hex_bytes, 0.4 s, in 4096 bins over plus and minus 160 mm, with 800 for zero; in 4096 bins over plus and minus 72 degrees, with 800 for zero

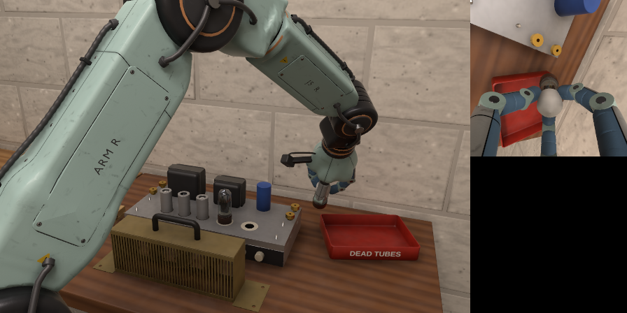R 191 387 791, 1 85 53, 44 -48 76, 22, tips 0 -19 145, 18 11 146, -15 9 145. Base. Camera 1408, 0 37 93, 100 0 0

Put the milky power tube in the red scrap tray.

6018D38A764F7CBB2AC69800800800800800800800800800800800800
